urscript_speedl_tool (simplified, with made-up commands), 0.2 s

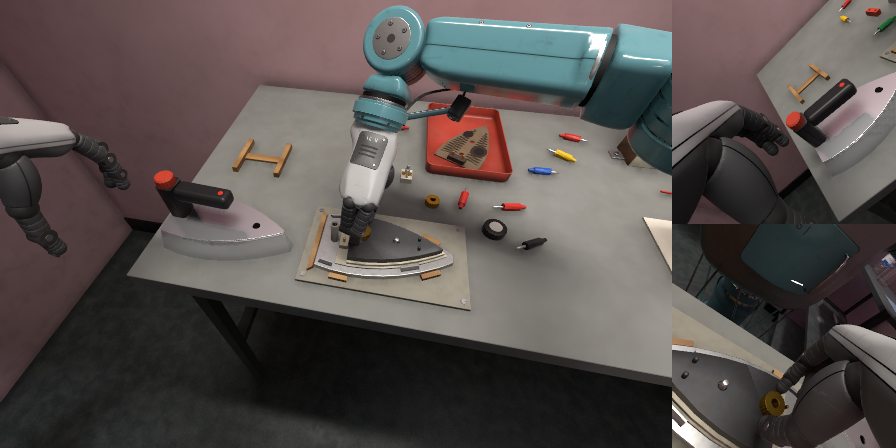R 38 348 279, -2 100 0, -42 -1 -91, 16, tips 15 25 124, 15 69 125, 6 44 74. L -279 264 238, 0 100 0, -19 0 -98, 84, tips 15 3 124, 24 -96 125, 7 -97 125. Base. Camera 1201, 0 77 63, 100 0 0

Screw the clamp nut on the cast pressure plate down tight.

right: speedl(in_tool([0.000, 0.000, 0.000, -0.01, -0.01, -1.79]), a=5)
right: rq_move(212)
right: set_thumb([0.000, 0.000, 0.000])
right: set_index([0.000, 0.000, 0.000])
right: set_middle([0.000, 0.000, 0.000])
left: speedl(in_tool([0.000, 0.000, 0.000, 0.00, 0.00, 0.00]), a=5)
left: rq_move(32)
left: set_thumb([0.000, 0.000, 0.000])
left: set_index([0.000, 0.000, 0.000])
left: set_middle([0.000, 0.000, 0.000])
set_base([0.000, 0.000, 0.00])
